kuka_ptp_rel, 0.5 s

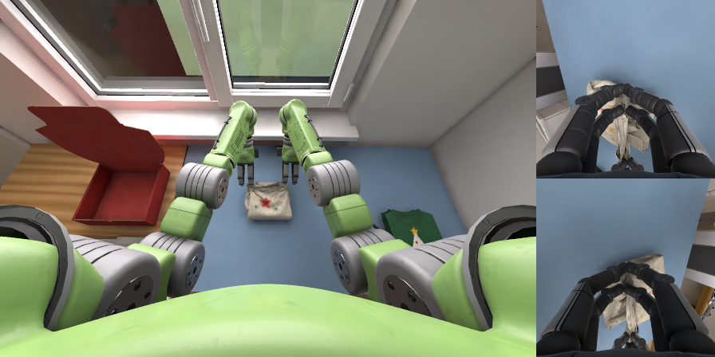R joints -13 18 58 8 116 161 -58, 452 -84 66, -57 0 -82, -82 0 57, 0, tips 18 -3 147, 18 6 148, -18 4 147, -18 -10 147. L joints -13 16 60 8 115 162 -58, 446 84 65, -57 0 -82, 82 0 -57, 0, tips 18 2 147, 18 -7 148, -18 -9 148, -18 7 148. Torso joints 683. Base. Head 0 62. Camera 99 0 750, 47 0 -88, 0 -100 0

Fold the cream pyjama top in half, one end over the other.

R: PTP_REL {A1 0.37, A2 6.33, A3 -7.35, A4 -1.98, A5 0.44, A6 -0.12, A7 -0.36}
L: PTP_REL {A1 0.23, A2 5.92, A3 -6.66, A4 -2.18, A5 0.41, A6 0.05, A7 -0.36}
